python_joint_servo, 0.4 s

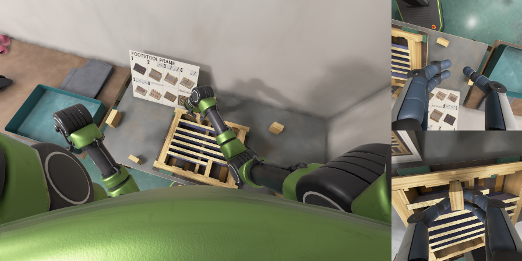R joints -25 11 82 19 -74 130, 501 -15 926, -5 -23 -97, -30 -93 23, 18, tips 0 -17 144, 12 18 146, -12 18 146. L joints 31 -14 140 -30 -97 -141, 304 419 1114, 0 0 -100, 15 99 0, 22, tips 0 21 146, 12 -18 146, -12 -19 147. Torso joints 799. Base. Head 0 69. Camera 88 1 1778, 36 0 -93, 0 -100 0
right.servo_j([-0.437, 0.191, 1.431, 0.333, -1.295, 2.269])
right.gripper.move(0.018)
right.move_thumb(0.000, -0.017, 0.144)
right.move_index(0.012, 0.018, 0.146)
right.move_middle(-0.012, 0.018, 0.146)
left.servo_j([0.542, -0.238, 2.436, -0.520, -1.688, -2.466])
left.gripper.move(0.022)
left.move_thumb(0.000, 0.021, 0.146)
left.move_index(0.012, -0.018, 0.146)
left.move_middle(-0.012, -0.019, 0.147)
torso.move(0.799)
base.move(0.000, 0.000, 0.000)
head.move(-0.002, 1.201)

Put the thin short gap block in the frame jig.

right.servo_j([-0.396, 0.175, 1.443, 0.417, -1.277, 2.219])
right.gripper.move(0.003)
right.move_thumb(0.000, 0.003, 0.135)
right.move_index(0.012, -0.002, 0.138)
right.move_middle(-0.012, -0.001, 0.139)
left.servo_j([0.542, -0.238, 2.437, -0.520, -1.689, -2.467])
